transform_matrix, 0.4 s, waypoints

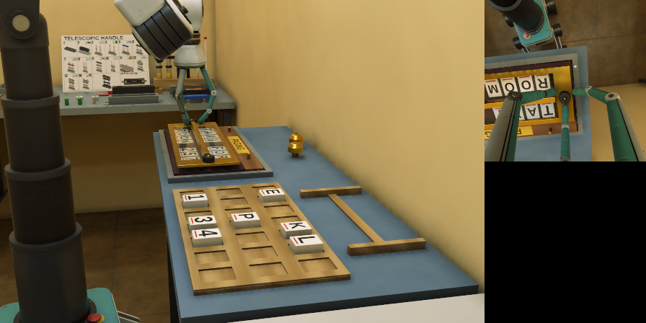R 402 127 44, 0 0 -100, 72 69 0, 35, tips 0 -24 199, 20 12 200, -20 12 199. Base. Camera 26 -1263 360, 34 90 -29, 94 -35 0
matrix: -0.695 0.719 0.002 0.402 0.719 0.695 0.003 0.127 0.001 0.003 -1.000 0.044; gripper: 0.035; thumb: 0.000 -0.024 0.199; index: 0.020 0.012 0.200; middle: -0.020 0.012 0.199
base: 0.000 0.000 0.000

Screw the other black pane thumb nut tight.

gripper: 0.025; thumb: 0.000 -0.020 0.199; index: 0.016 0.009 0.200; middle: -0.016 0.009 0.199
base: 0.000 -0.001 0.000
